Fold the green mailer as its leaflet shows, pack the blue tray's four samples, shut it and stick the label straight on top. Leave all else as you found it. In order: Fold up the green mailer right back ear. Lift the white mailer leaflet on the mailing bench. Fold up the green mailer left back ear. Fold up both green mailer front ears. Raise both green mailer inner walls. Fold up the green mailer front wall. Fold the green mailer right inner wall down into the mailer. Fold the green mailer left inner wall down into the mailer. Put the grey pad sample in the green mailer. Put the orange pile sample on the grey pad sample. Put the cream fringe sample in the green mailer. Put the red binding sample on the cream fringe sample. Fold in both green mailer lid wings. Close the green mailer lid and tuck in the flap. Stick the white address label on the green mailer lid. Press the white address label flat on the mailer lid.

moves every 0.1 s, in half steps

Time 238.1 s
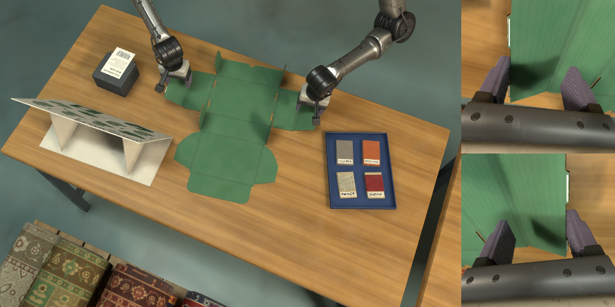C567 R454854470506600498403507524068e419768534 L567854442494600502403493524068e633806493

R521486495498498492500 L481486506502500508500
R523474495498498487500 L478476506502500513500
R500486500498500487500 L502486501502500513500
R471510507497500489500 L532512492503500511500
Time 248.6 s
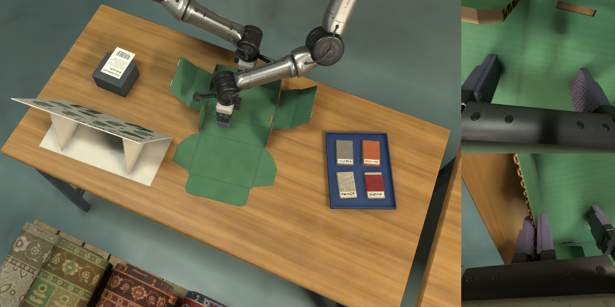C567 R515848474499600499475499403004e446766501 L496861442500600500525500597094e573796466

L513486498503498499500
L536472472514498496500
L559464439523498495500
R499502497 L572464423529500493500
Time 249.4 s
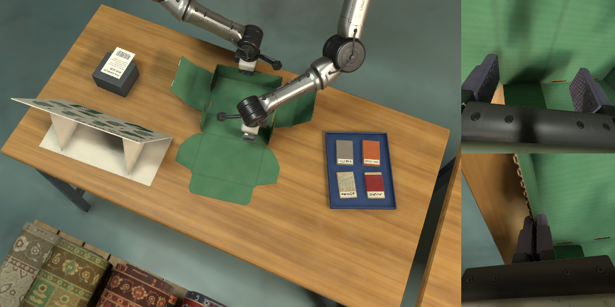C567 R516847475500600499476499403003e446766501 L518852425505597523524477594094e588791455

L598498483
L563498498
L529498514
L505490523
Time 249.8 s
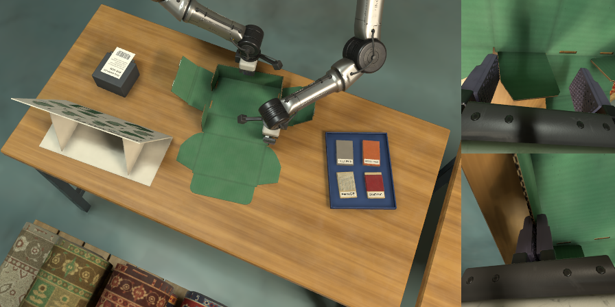C567 R516847475500600500477500403003e446766501 L535851423506597523523476594094e601792455

L502480526
L503472529
L503470536
L506472544e525500505
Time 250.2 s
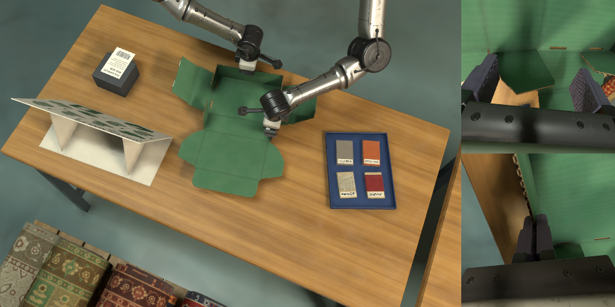C567 R516847475500600500478500402003e446766501 L535845428506597522524477594094e605792455

L507476549
L508482557
L509490559
L510500560
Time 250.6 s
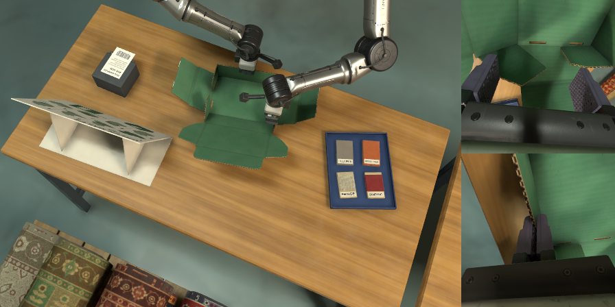C567 R516847476501600500479501402003e446766501 L537839436506598521524478595094e610793457

L509508562
L511516563
L513524560506500501485
L513530543502500501500
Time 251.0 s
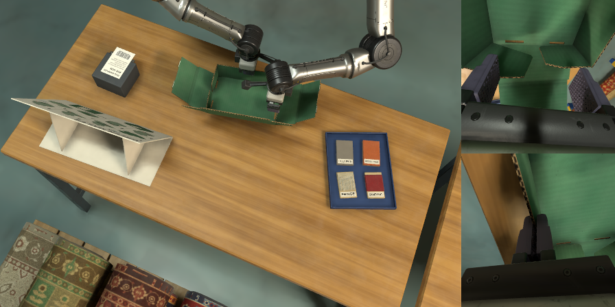C567 R516847476501600500479501402003e446766501 L539839447505598520524479595093e615795461

L508530527499500502476
L503528511495500502500
L502524501491500504473
L500516496486500504500
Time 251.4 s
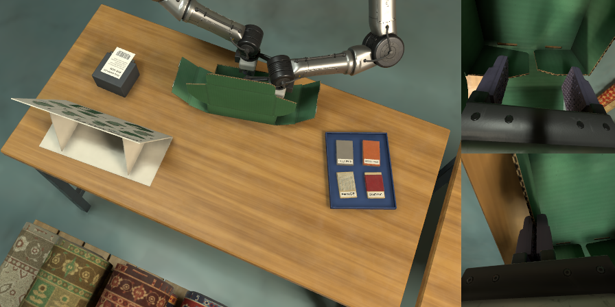C567 R516847475501600500478500402003e446766501 L539843450503599513524486596068e617796463

L498512492486498504500
L497512494486498504500
L498512492486500504500
L500514496490500501500
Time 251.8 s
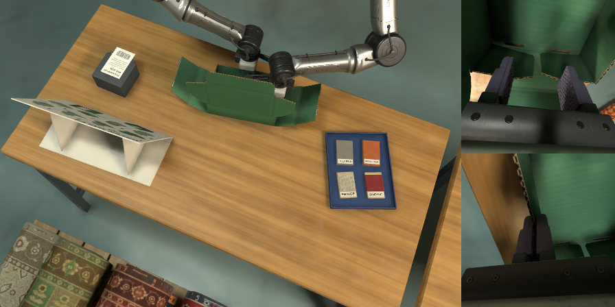C567 R516847475500600500477500403003e446766501 L539844448500600502524498597060e619797464

L501516498
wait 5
L500514500
hold
L499514502
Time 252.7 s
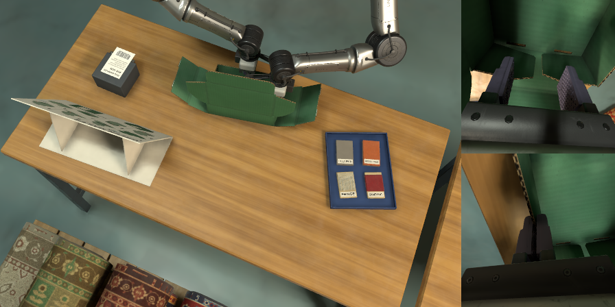C567 R516847475500600500477500403003e446766501 L539844448500600499524501597059e619797464

R497502501502504501523 L499516502
L501516503
hold
hold
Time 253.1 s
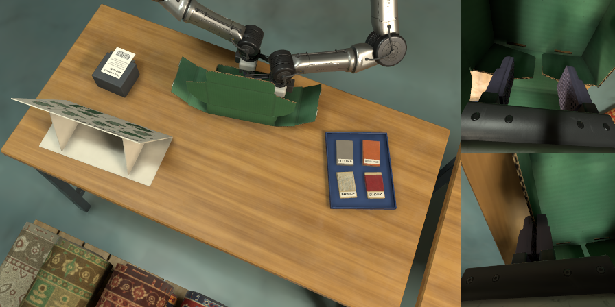C567 R516847475500600500477500403003e446766501 L539844448500600499524501597059e619797464

hold
hold
hold
hold
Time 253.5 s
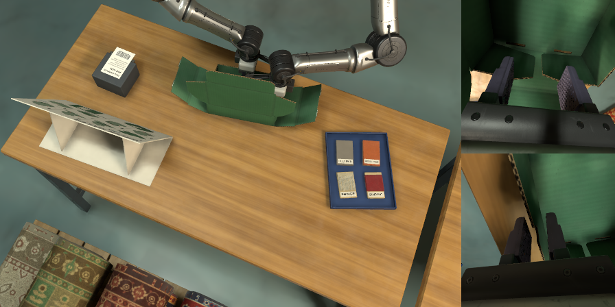C567 R516848475500600500476500403026e446766501 L539844448500600499524501597059e619797464

R500498500500500500500
hold
R500498500
R502488501
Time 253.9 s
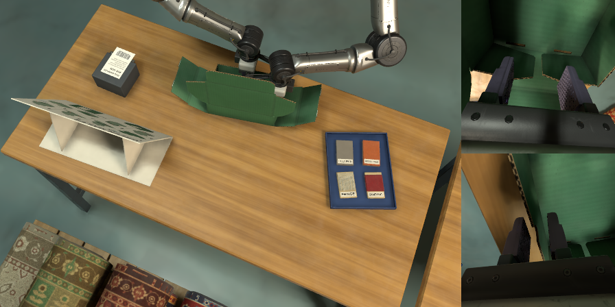C567 R516847475500600500476500403026e446766501 L539844448500600499524501597059e619797464

R502476501
R496464500500502500500
R486458501500506500539
R466466500500520500500
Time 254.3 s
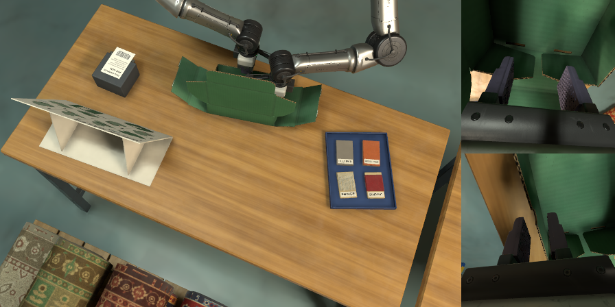C567 R514840475500600500473500404026e444763501 L539844448500600499524501597059e619797464

R449480502500532500500
R441488504500538500500
R438488505500538500500e454488534
R439488503500538500500e457486533
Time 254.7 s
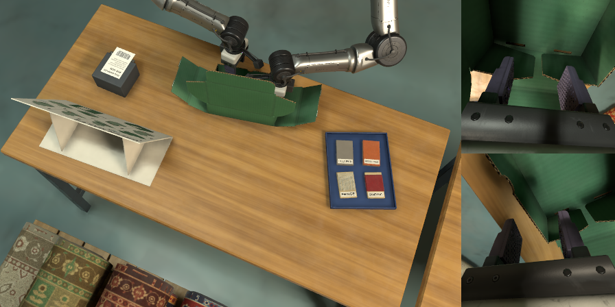C567 R502837475500600500448500414054e434760507 L539844448500600499524501597059e619797464

R440488501500540500500e457488536
R440488501500540500500e459490537
R439490503500538500500
R437490502500538500500
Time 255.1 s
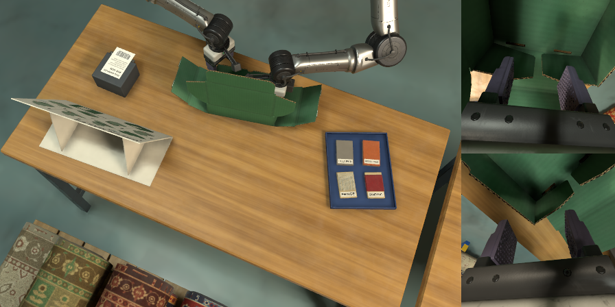C567 R489834475500600500426500432065e426758515 L539844448500600499524501597059e619797464

R437490502501538498500
R436492501501538498500
R436496499502538496500
R435500498502538496500
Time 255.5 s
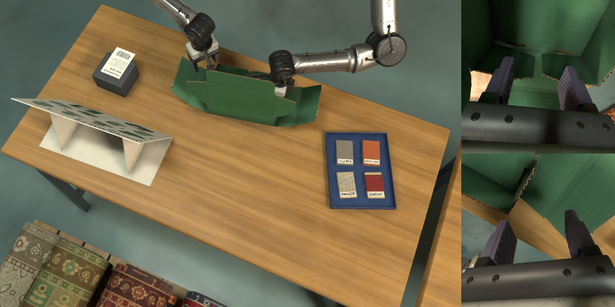C567 R476833475502600500411502455065e418756524 L539844448500600499524501597059e619797464

R433500498501538494500
R432502499501538494500
R431502497501538494500e476488539
R431502497501538494500e480488537
